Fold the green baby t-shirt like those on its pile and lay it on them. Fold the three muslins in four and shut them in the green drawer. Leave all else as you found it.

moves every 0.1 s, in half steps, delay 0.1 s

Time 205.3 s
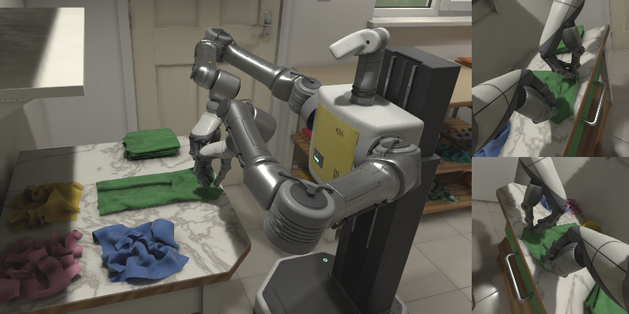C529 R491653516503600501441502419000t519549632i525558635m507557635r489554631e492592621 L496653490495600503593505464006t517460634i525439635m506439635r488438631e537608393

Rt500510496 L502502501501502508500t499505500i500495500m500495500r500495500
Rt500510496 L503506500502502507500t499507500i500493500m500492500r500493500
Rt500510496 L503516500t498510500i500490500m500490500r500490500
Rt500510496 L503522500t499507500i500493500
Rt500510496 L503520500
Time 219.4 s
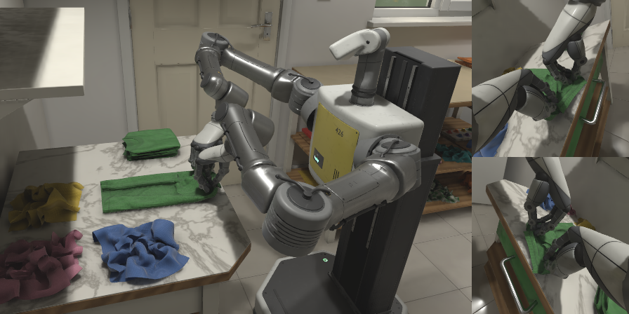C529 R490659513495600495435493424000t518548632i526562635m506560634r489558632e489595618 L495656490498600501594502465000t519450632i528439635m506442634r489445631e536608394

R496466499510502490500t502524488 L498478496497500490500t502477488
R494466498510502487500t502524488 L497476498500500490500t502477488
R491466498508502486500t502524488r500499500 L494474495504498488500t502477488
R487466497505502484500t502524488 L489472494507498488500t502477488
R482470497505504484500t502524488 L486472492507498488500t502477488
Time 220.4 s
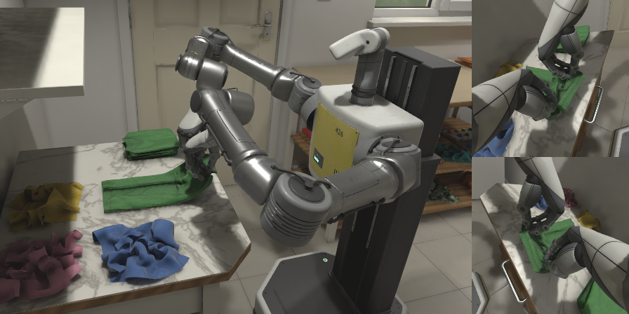C529 R485645512516598506433516427000t518548632i526562635m506560634r489557632e489590615 L491644488516599505593487467000t519450632i528439635m506442634r489445631e536605395

Rt502524488 Lt502477488
Rt502524488 Lt502477488
Rt502524487 Lt502477488
Rt502524487 Lt502477488
Rt502524488 Lt502477488
Rt502524488 Lt502477488
Rt502524488 Lt502477488
R501496498t502524488 L501498498t502477488
R497494498501500498500t502524487 L498494499500500497500t502477488
R492488497502502494500t502524487 L494490495501498496500t502477488
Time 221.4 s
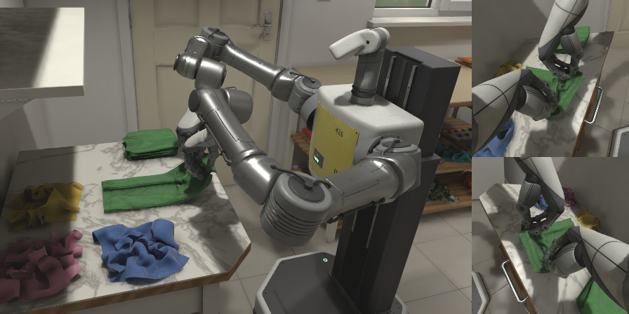C529 R485645512517598506433516428000t518549632i526562635m506560634r489557632e489590615 L491644488517598506593486467000t519450632i528439635m506442634r489445631e536605395

R485480493502502491500t502524487 L485484493502498491500t502477488
R479474491503502490500t502524488 L477478490504498488500t502477488
R473472489505504486500t502524488 L473476489504498485500t502477488
R469474488507506485500t502524488e488496473 L470476487504498485500t502477488
R464478488507504485500t502524488e486498469 L467480487504498485500t502477488
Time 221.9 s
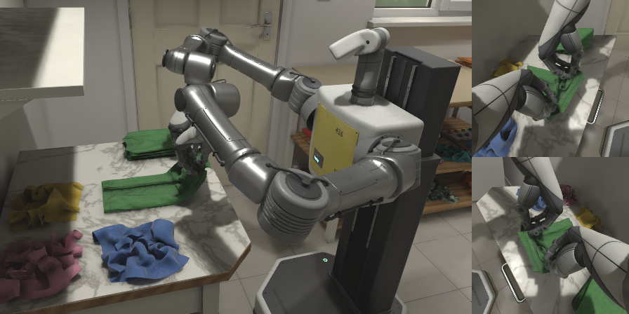C529 R480640511525596508433524430000t518549632i526562635m506560634r489557632e487590611 L487640486525596508592478468000t519450632i528439635m506442634r489445631e534604397

R464482488505504486500t502524487e484502468 L467482487504498485500t502477488
R466488489504504488500t502524487e484506468 L466486489504498488500t502477488
R473492489504504491500t502524487 L472490491503498490500t502477488
R483494492505502494500t502524488 L482494494502498494500t502477488
R491494496502502497500t502524488 L492496494t502477488
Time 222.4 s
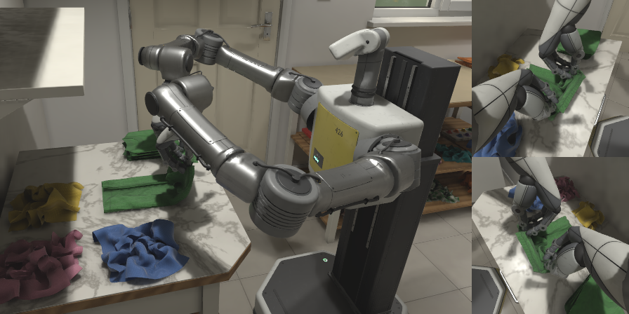C529 R471636508537592512434535433000t518549632i526562635m506560634r489557632e484590604 L478636483537592512589468468000t519450632i528439635m506442634r489445631e531605401

Rt502524488 L500498497500500500500t502477488
Rt502524488 Lt502477488
Rt502524487 Lt502477488
Rt502524487 Lt502477488
Rt502524488 Lt502477488
Rt502524488 Lt502477488 B505500500
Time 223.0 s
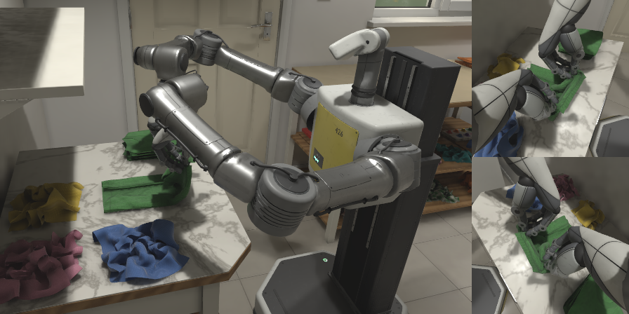C529 R470635508539591512434537434000t518549632i526562635m506560634r489557632e484590603 L477635483538592512589467468000t519450632i528439635m506442634r489445631e530605402

Rt502524488 Lt502477488 B515500500
Rt502524487 Lt502477488 B528500500
Rt502524487 Lt502477488 B537500500
Rt502524487 Lt502477488 B540500500
Rt502524488 Lt502477488 B537500500
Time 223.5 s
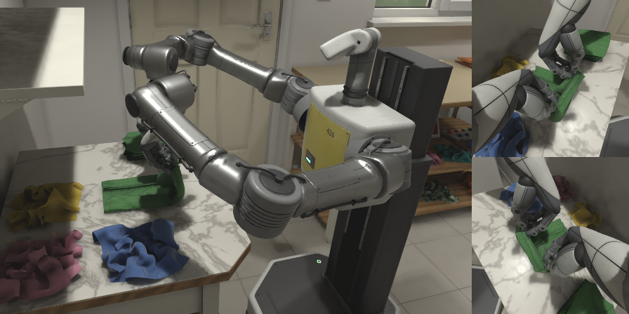C529 R461635504539591512434537434000t518549632i526562635m506560634r489557632e474590600 L467636480538592512589467468000t519450632i528439635m506442634r489445631e521605399

Rt502524488 L509492502500500500500t502477488 B527500500
Rt502524488 Lt502477488 B514500500
Rt502524488 Lt502477488
Rt502524487 Lt502477488
Rt502524487 Lt502477488
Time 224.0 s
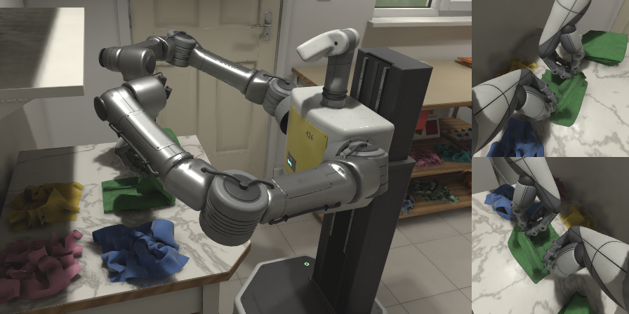C529 R449635501539591512434537434000t518549632i526562635m506560634r489557632e463589596 L456635476539591512589467468000t519450632i528439635m506442634r489445631e510604395

Rt502524487 Lt502477488
Rt502524488 Lt502477488
Rt502524488 Lt502477488
Rt502524488 Lt502477488
Rt502524488 L503498500t502477488
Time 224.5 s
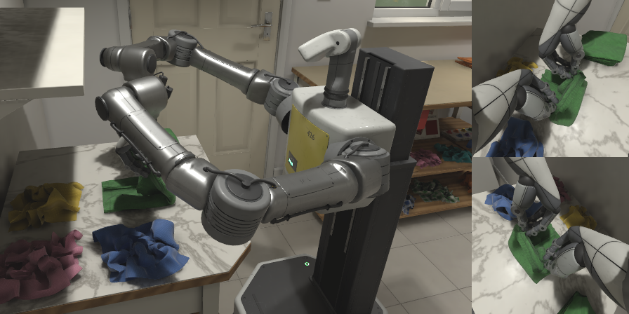C529 R450635501539591512434537434000t518549632i526562635m506560634r489557632e463590596 L456635476539591512589467468000t519450632i528439635m506442634r489445631e510605395

Rt502524487 Lt502477488
Rt502524487 Lt502477488
Rt502524487 Lt502477488
Rt502524488 Lt502477488
R500498500t502524488 L500498500t502477488
R497500498501500498500t502524488 L497500498501500498500t502477488
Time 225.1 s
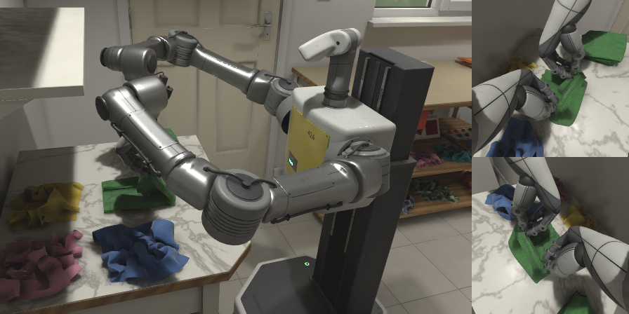C529 R450635501539591512434537434000t518549632i526562635m506560634r489557632e463590596 L456635476539591512589467468000t519450632i528439635m506442634r489445631e510605395

R489504494502500494500t502524488 L489504494502500494500t502477488
R480508493503502492500t502524487 L483508492502500491500t502477488
R476510492504502491500t502524487 L478510493503498490500t502477488
R473512492504500491500t502524487 L476510492503498490500t502477488
R474512491504500488500t502524488 L476512492503498490500t502477488
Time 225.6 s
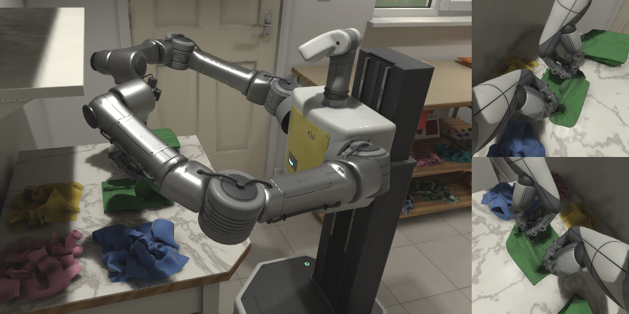C529 R445637500544588514436542436000t518549632i526562635m506560634r489557632e461591593 L452637475545588514587461468000t519450632i528439635m506442634r489445631e508606397

R474514491504502488500t502524488 L476514492503498490500t502477488
R476516492504502491500t502524488 L476516492503498490500t502477488
R476516492504502491500t502524488 L479518491503500490500t502477488
R478518493504502491500t502524487 L480520493503500490500t502477488
R479520491504502491500t502524487 L480520493502498491500t502477488
